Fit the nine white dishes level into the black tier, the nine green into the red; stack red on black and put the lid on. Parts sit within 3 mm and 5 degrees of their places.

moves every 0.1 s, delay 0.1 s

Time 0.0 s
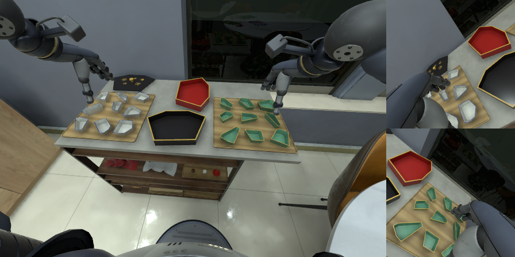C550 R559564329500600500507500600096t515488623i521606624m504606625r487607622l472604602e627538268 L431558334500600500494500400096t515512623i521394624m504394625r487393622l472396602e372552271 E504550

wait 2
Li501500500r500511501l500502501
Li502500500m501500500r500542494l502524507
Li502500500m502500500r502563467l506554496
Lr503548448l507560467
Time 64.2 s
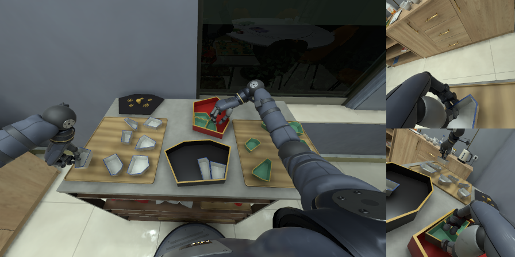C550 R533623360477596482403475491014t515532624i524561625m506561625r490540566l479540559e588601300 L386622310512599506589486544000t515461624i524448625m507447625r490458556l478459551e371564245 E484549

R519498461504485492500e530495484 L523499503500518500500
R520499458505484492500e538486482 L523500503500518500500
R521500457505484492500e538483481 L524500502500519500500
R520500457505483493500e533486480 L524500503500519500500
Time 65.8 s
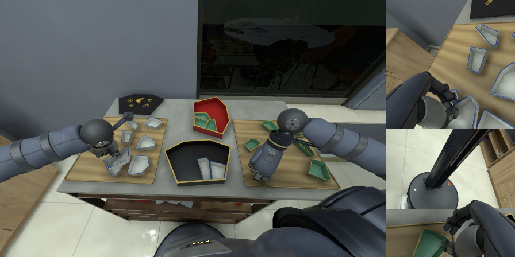C550 R565624297513598518442522422014t515532624i524561625m506561625r490540566l479540559e631573262 L426622315511599491579486440000t515461624i524448625m507447625r490458556l478458551e376564256 E484549

R500501500500500499500 L524500503500519500500
L524500503500519500500
L524499503501518499500
R501499500 L524499502500519499500
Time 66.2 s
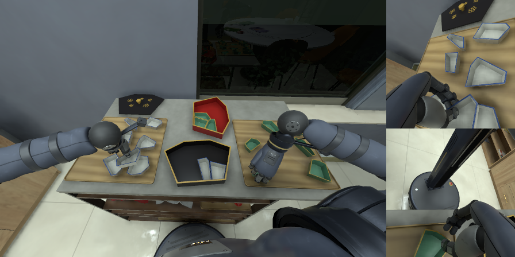C550 R565624297513597518442523422014t515532624i524561625m506561625r490540566l479540559e631573262 L436622316508599489558486420000t515461624i524448625m507447625r490458556l478458551e379564260 E484549

L524500502500519500500
R500500500 L524500503500519500500e507496510
L524500503500519500500
L524499503500518499500
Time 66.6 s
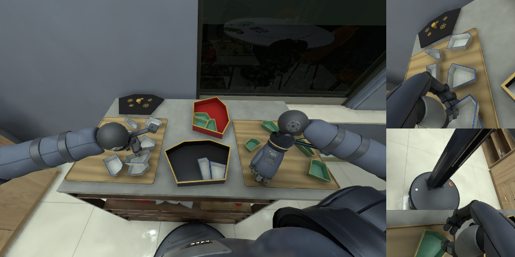C550 R565624297513597518442523422014t515532624i524561625m506561625r490540566l479540559e631573262 L447622317504599487533486406000t515461624i524448625m507447625r490458556l478458551e382563264 E484549

L524500502500518499500t502487496r500499499
L524500502500519500500
L524500503500519500500
L524499503501519499500
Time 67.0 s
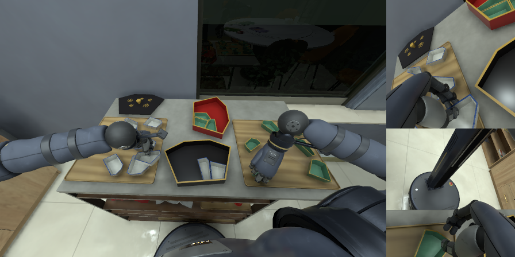C550 R565624297513597518442523422014t515532624i524561625m506561625r490540566l479540559e631573262 L458622319500599486505486401000t515461624i524448625m507447625r490457556l478458551e385563268 E484549

L524499502500519499500e509495510
L524500502500518500500e510497511
L524500503500518500500e511499511
L524500502500519500500e512498511
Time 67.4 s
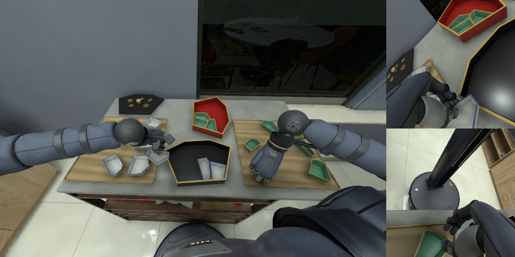C550 R565624297513597518442523422014t515532624i524561625m506561625r490540566l479540559e631573262 L468622320496599486477486404000t515461624i524448625m507447625r490457556l478458551e390562273 E484549

L524499503500519500500
L524500502500519499500
L523500502500519499500
L521500502500516500500
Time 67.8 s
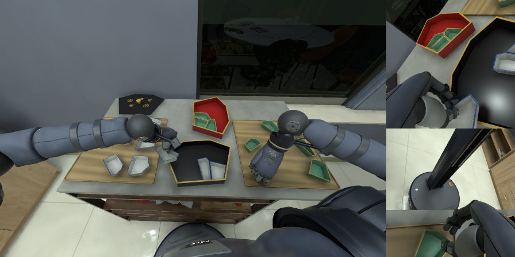C550 R565624297513597518442523422014t515532624i524561625m506561625r490540566l479540559e631573262 L479623321493599488450486415000t515461624i524448625m507447625r490457556l478458551e395562278 E484549

L518499502501513500500
L511499501501509499500
hold
L500500500
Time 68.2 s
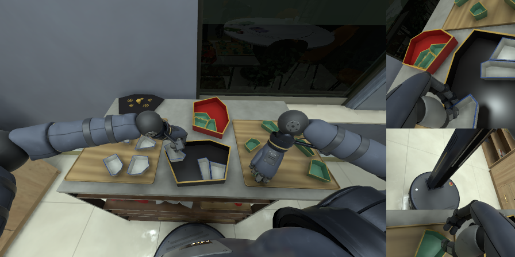C550 R565624297513597518442523422014t515532624i524561625m506561625r490540566l479540559e631573262 L485622322491599490436486425000t515461624i524448625m507447625r490457556l478458551e398562280 E484549

hold
hold
R500503500 L501504499
R499506500 L502509499501499501500
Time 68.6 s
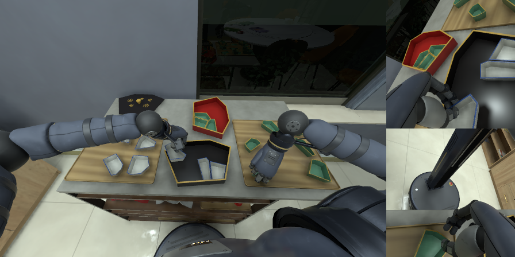C550 R565624297513597518442523422014t515532624i524561625m506561625r490540566l479540559e631573262 L485623322491599490436487425000t515461624i524448625m507447625r490457556l478458551e398563280 E484549

R499509500 L501514499502498502500
R500513500 L500518500501499501500
R500514500 L500518500
R500513500 L500515500e502506500
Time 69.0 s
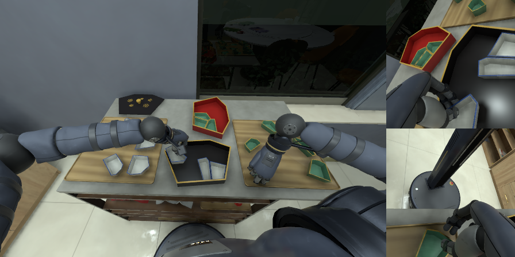C550 R565629297514597518442523422014t515532624i524561625m506561625r490540566l479540559e631574262 L485629322490599491437487423000t515461624i524448625m507447625r490457556l478458551e400567280 E484549

R499511500 L499512499e501503500
R499509500 L499509500
R500506499 L499506500
R500505499 L499504500
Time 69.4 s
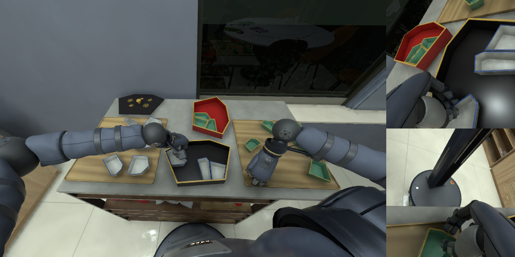C550 R565634297513597518442523422014t515532624i524561625m506561625r490540566l479540559e631575262 L485634322490599491437487424000t515461624i524448625m507447625r490457556l478458551e400568280 E484549

hold
hold
Rt500501500m500499500
R500500500t500505500i500497501m500495500 Lt501494498i499503499m500503499
Rm500495500 Lt500501500i500499500m500499500
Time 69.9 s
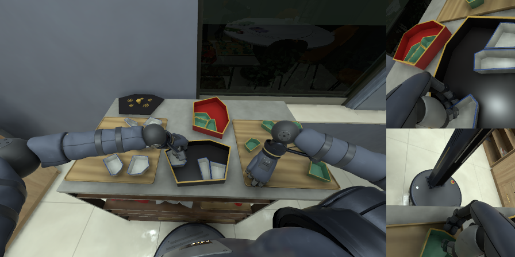C550 R565635297513597518442523422013t515533624i524561625m506561626r490540566l479540559e630576262 L485635322490599491437487424000t515461624i524448625m507447625r490457556l478458551e400568280 E484549

Rt500505500i500495500m500494500 Lt500502500i500498500m500498500
Rt500505500i500493500m500494500 Lt500503500i500497500m500497500
Rt500505500i500494500m500494500 Lt500503500i500496500m500496500
Rt500501499i500498499m500499499 Lt500505500i500494500m500493500r500502502l500501502
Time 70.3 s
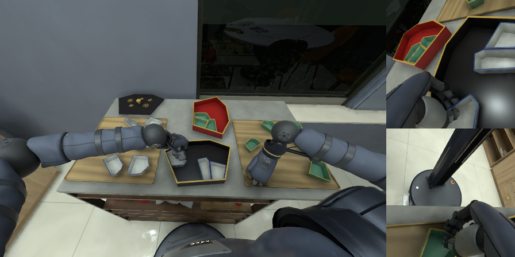C550 R565635297513597518442523422001t515538625i524554626m506554626r490540566l479540559e630576262 L485635322490599491437487424004t515464624i524445625m507445625r490457556l478458551e400568280 E484549

Rt501507497i499498498m500497497r500500499l500500499 Lt500503500i500495500r500501504l500501503
Rt501513495i499496497m500495496r500500497l500500497 Lr500503505l501503504
Rt502515495i499494498m499494497 Lr500501506l501501505
Rt501513495r500500497l501500497
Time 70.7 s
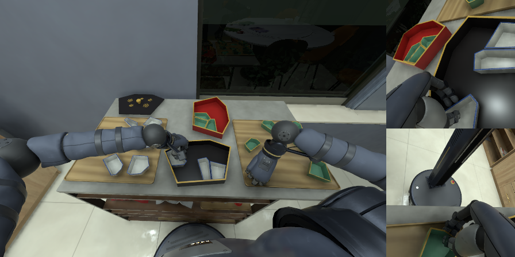C550 R565635297513597518442523422000t515540624i524554625m507553625r490540564l479540557e630576262 L485635322490599491437487424013t515467624i524439625m507438625r490460560l479461555e400568280 E484549

Ri498494498m499493497r500500497 Lr500499503l500500503
Rr500500497l501501498 Lr500500502
Rr500500497l500500498 Lr500500502l500500502
hold
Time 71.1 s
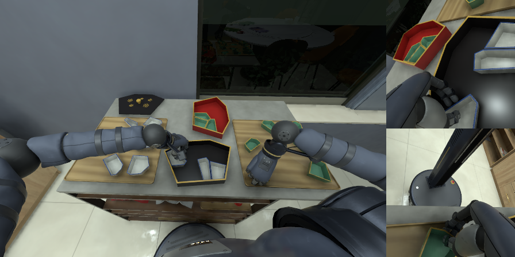C550 R565635297513597518442523422000t515540624i523553625m506553625r490540560l479540555e630576262 L485635322490599491437487424014t515468624i524439625m507438625r490459565l479461559e400568280 E484549

Rm500494497r500501497l500500498
R500493500 L500495500
R500482500 L500487500
R500473500500501500500r499501499l500501499 L498481500500501500500
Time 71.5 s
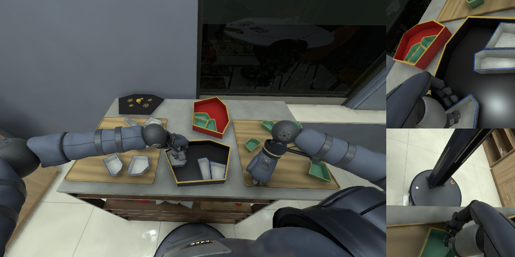C550 R565633297513597518442522422000t515540624i523553625m506553625r490541557l479540552e631574262 L485633322490599491437487424014t515468624i524439625m507438625r490459566l479461560e400567280 E484549

R499469502500502500500 L495477501500502500500
R498473506500505500500 L488478505500505500500
R496482511500510500500r500501499l500501499 L477483510500509500500
R495491515500514500500 L467490513500512500500
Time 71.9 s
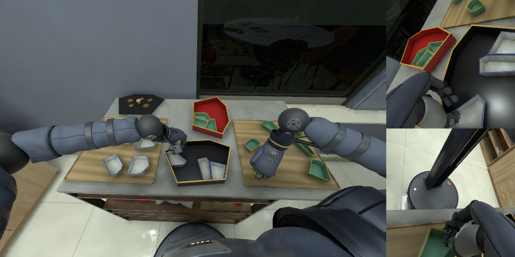C550 R564621299514597517438522425000t515540624i523553625m507553625r490542557l478541552e631570264 L481624323489599492433487427014t515468624i524439625m507438625r490459566l479461560e395562278 E484549

R494496518500517500500 L460495516500515499500
R493499520500519500500 L458499517499516499500
R493500520500519500500 L457500517499517500500
R494500520500519500500 L457501517500517500500
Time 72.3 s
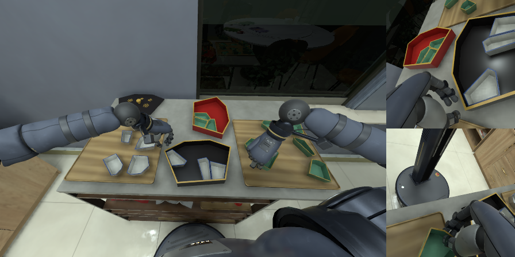C550 R562619307518597513420522444000t515540624i523553625m507553625r490542556l478542551e631567268 L464622330488599494418487444014t515468624i524439625m507438625r490459566l479461560e387561271 E484549

R494500520500519500500 L457500518500517500500
R493500520501519500500 L457500517500517500500
R493500520501518500500 L457500517500517500500e500502500
R494500520500518500500 L457500517499517500500
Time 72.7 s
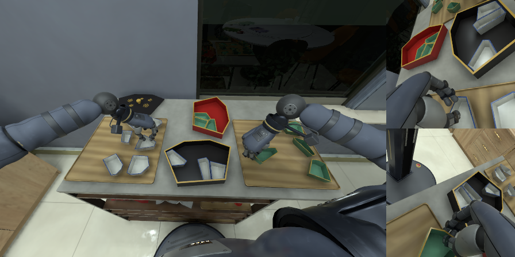C550 R559619315521597507407522469000t515540624i523553625m507553625r490542556l478542551e629573271 L445622338488599496407487467014t515468624i524439625m507438625r490459566l479461560e385563268 E484549

R494499520500519500500 L458499518500517500500
R494500521500519500500 L463503516500516500500
R494500520501519500500 L469506513500513500500
R494499520501519500500 L480506508500508500500
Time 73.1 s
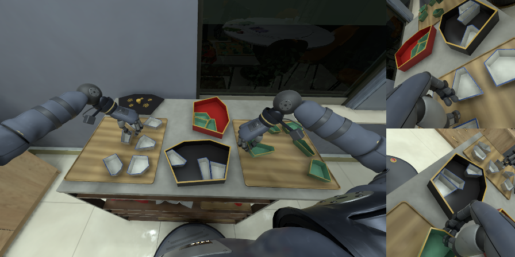C550 R557619324522598500403522497000t515540624i523553625m507553625r490542556l478542551e625578275 L427623345488599499401488490014t515468624i524439625m507438625r490459566l479461560e389564272 E484549

R494499520500519500500
R494500520500518500500 L498500500
R494500519501518500500 L500499500500500501500
R494500519501519500500
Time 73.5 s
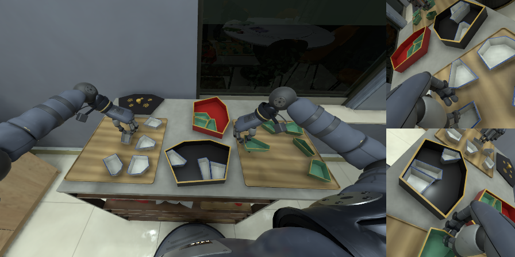C550 R554619333521597494406522524000t515540624i523553625m507553625r490542556l478542551e621583279 L424624346488599499401488495014t515468624i524439625m507438625r490459566l479461560e390565273 E484549

R494500520500519500500 L500500500
R494499520500519500500
R494499520501519499500
R494500520501519499500
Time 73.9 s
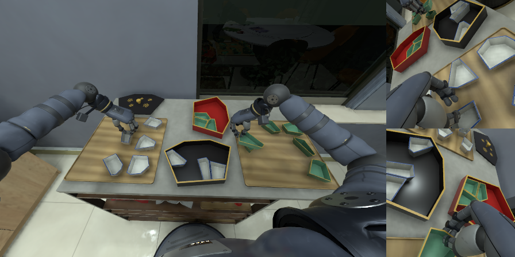C550 R551619341519597488417522551000t515540624i523553625m507553625r490542556l478542551e617587283 L424624346488599499401488495014t515468624i524439625m507438625r490459566l479461560e390565273 E484549

R494500519500518500500
R495499519500518500500
R495499520500519500500
R495500520501519500500
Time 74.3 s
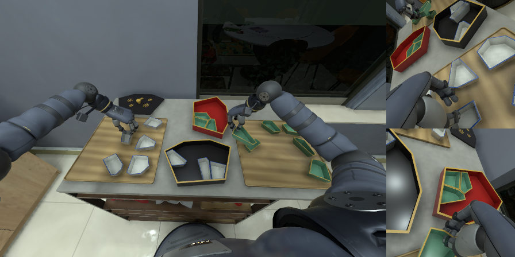C550 R549619350515597483435523572000t515540624i523553625m507553625r490542556l478542551e611591289 L424624346487599499401487495014t515468624i524439625m507438625r490459566l479461560e390565273 E484549

R494500520501519500500
R494500519500519500500
R494499519500518499500
R494499519500518499500
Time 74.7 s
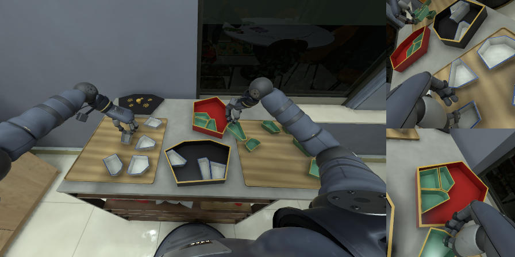C550 R546619358509597479458523588000t515540624i523553625m507553625r490542556l478542551e604593294 L424624346487599499401487495014t515468624i524439625m507438625r490459566l479461560e390565273 E484549

R495500520501519500500
R495500520501519500500
R495499519500519500500
R495500519500519500500
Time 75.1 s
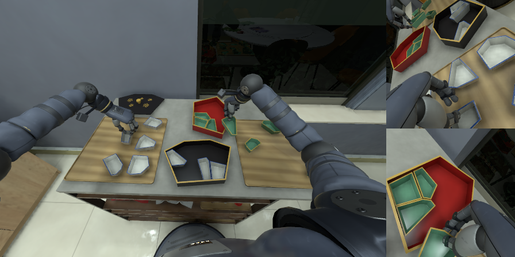C550 R543619367503597478485522596000t515540624i523553625m507553625r490542556l478542551e596595300 L424624346487599499401487495014t515468624i524439625m507438625r490459566l479461560e390565273 E484549

R494500519500518499500
R495500517500516499500
R496502514501514500500
R497502508501509500500
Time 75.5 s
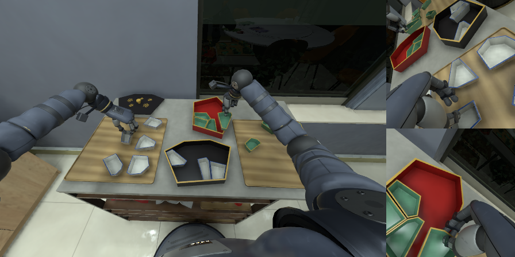C550 R541619375497597477511523597000t515540624i523553625m507553625r490542556l478542551e588595305 L424624346488599499401488495014t515468624i524439625m507438625r490459566l479461560e391565273 E484549

R499500503
hold
R500500500500500500500
hold
R500504500498499502500i500495498r500501500 L500502499
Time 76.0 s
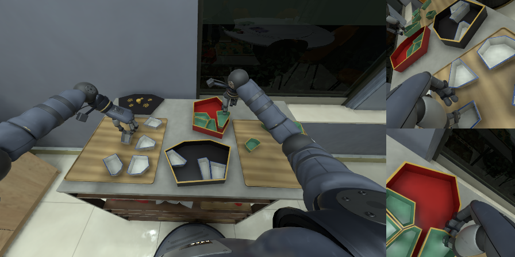C550 R540620377496597478516522596000t515540624i523553625m507553625r490542556l478542551e587595305 L424624346488599499401488495014t515468624i524439625m507438625r490459566l479461560e390565273 E484549

R500510500495496505500 L499506499
R500515501496496505500 L499510500
R500519500498498503500 L500513501
R500519500 L500514500
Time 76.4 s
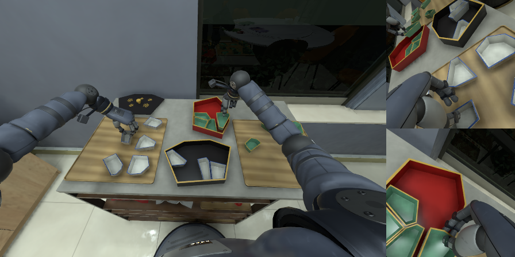C550 R540625377492596473511528595000t515540624i524553625m507553625r490543556l478542551e587597304 L423627346488599499401488495014t515468624i524439625m507438625r490459566l479461560e391567273 E484549

R500517499 L500513499
R500513499 L500511500e502502501
R500509499 L500509500
R500506499 L500506500
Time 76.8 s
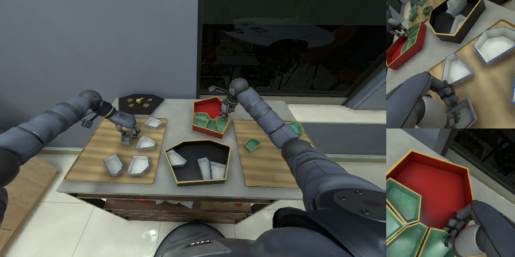C550 R540632377491596473510528595000t515540624i524553625m507553625r490543556l478542551e587599302 L423633346488599499401487495014t515468624i524439625m507438625r490459566l479461560e392568273 E484549

R500504499 L500505499
R500502499
L500501500
hold
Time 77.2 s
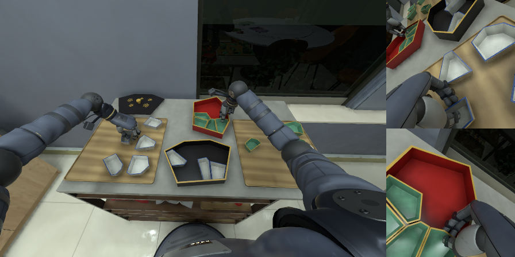C550 R540633376492596473511528595000t515540624i524553625m507553625r490543556l478542551e587600302 L423634346488599499401488495014t515468624i524439625m507438625r490459566l479461560e392569273 E484549

Ri498496498 Li500501500m499501500
Rt500506498i499498499m499497498 Lt500496500i500505500m499505500
R500500500t500499500i501500500m500501500 Lm500505500
Rt500498500i501501500m500502500 Lt500496500i499505500m500505500
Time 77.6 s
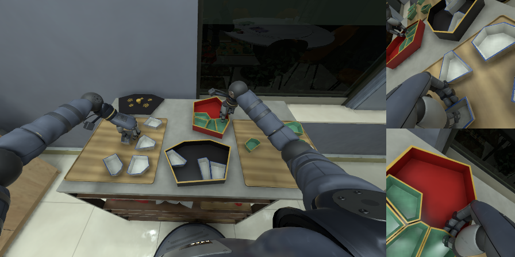C550 R540633376492596473511528595000t515539624i524554625m506553625r490543556l478542551e587600302 L424634346488599499401488495009t515466624i524442625m506441626r490459566l479461560e392569273 E484549

Rt500497500i500503500m500503500 Lt500496500i499505500m500505500
Rt500497500i500504500m500504500 Lt500496500i500505500m500505500
Rt500495500i500506500m500506500r500499502l500499502 Lt500496500i500504500m500505500
Rt500497500i499504500r500497504l500499503 Lt500497499i499502499m500502499
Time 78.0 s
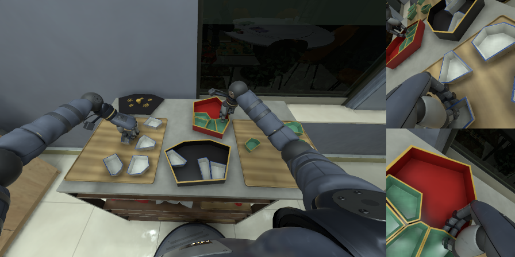C550 R540633376492596473511528595007t515536624i525558625m506557625r490543556l478542551e587600302 L424634346488599499401488495001t515462625i524447626m506447626r490459566l479461560e392569273 E484549

Rt500498500r500498506l501498506 Lt501491496i499504497m500503497r500500498l500500498
Rr500499504l500499504 Lt501485494i498506497m499505496r500500497l501500497
Rl500500503 Lt501486495
R500494500r500500502l500500502 L500493500i498507498m499506497r500500497l501499497
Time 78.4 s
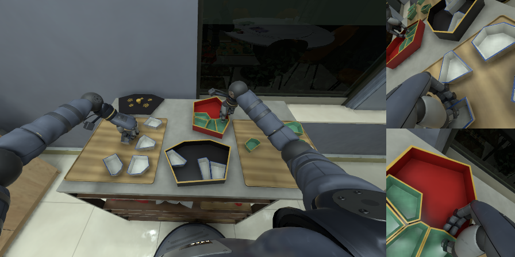C550 R540633376492596473511528595013t515533624i524561625m506561625r490540562l478540556e587600302 L423635346488599499401488495000t515461624i523447625m506447625r490459563l479461557e392569273 E484549

R500486500 L500483499m500506497r500500497
R502480499500501500500r500500502 L502476498i499507497l500500498
R504478498501502499500r500500502l501500501 L504472497r500500497l500500498
R510480497503504499500r500500502 L512477492500499500500
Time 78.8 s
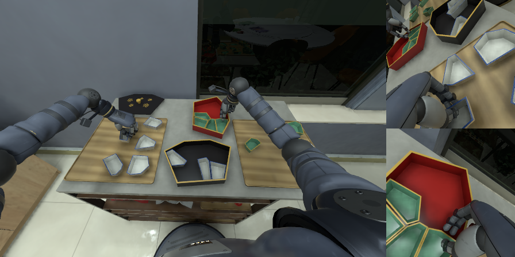C550 R541627376491596473512528595013t515533624i524561625m506561625r490540564l478540558e588597303 L424627346488599499401488495000t515461624i524448625m506447625r490459560l479460555e390565272 E484549

R519486495505508499500 L522487485500498500500r500499497l500499498e490492493
R527493491507511498500l500499501 L532496479500498500500e490495491
R532498490508513497500 L539499474500497500500e491498491
R534500489509514496500 L542499472500496500500r499499499l500499499e493499493
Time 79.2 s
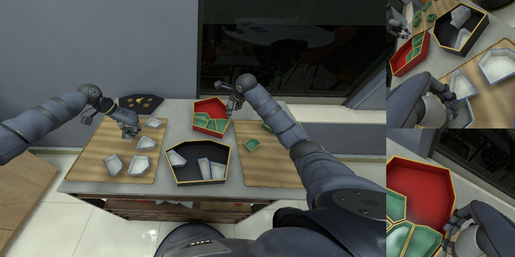C550 R550622374491598483525519595013t515533624i524561625m506561625r490540566l479539559e596598297 L435622339487599499401487492000t515461624i524448625m506447625r491459557l479459552e386563269 E484549

R534500489509515495500 L542500472500496500500e495498495
R534500490509515495500 L542500472500497499500
R534500490508514495500 L542500472500497499500
R533500490508514494500 L543500471499496500500
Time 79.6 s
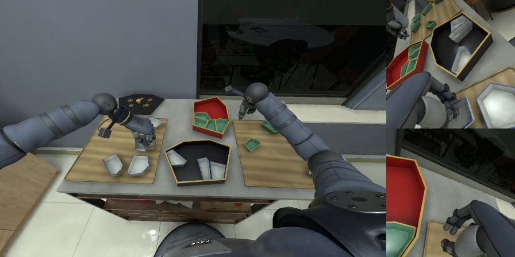C550 R565622370496600499546503589013t515533624i524561625m506561625r490540566l479539560e606597288 L454622327487599499402487486000t515461624i524448625m506447625r490458557l478458552e385563268 E484549

R533500490508515493500 L543499472499496500500
R534500490507515493500 L542499472500497500500e509496510
R534501490507515493500 L542500472500497500500e511495512
R533501490507515492500 L542500472500497499500
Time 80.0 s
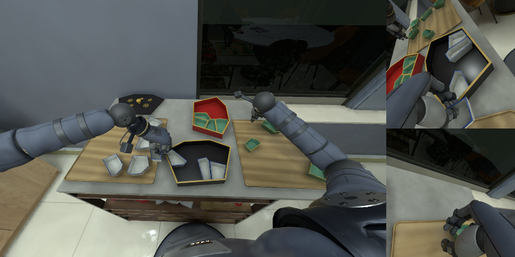C550 R580622366506599510564488576013t515533624i524561625m506561625r490540566l479539560e613596281 L472622314487599498403487481000t515461624i524448625m506447625r490458557l478458552e389561272 E484549

R533500490506514491500 L542500472500496499500
R529502492505513492500 L538500475500496500500
R524506493504511494500 L531500480
R515507496502507496500 L519500487500499500500
